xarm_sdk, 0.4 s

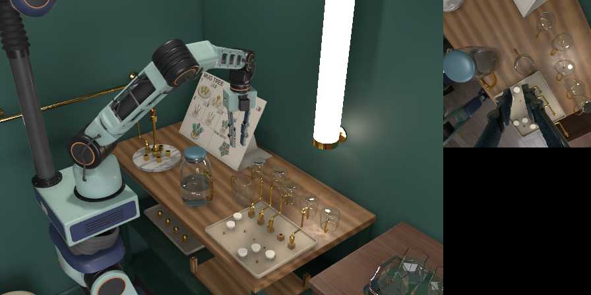R 504 -55 1073, -4 1 -100, 95 -29 -4, 24. Base. Camera -392 -1197 1894, 51 70 -51, 80 -59 -2
arm.set_servo_cartesian([504.5, -54.9, 1073.4, -177.8, 0.3, 72.8])
arm.set_gripper_position(146)
base.move(0.0, 0.0, 0.0)

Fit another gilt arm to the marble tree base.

arm.set_servo_cartesian([526.8, -173.5, 1032.8, -177.9, 0.9, 65.0])
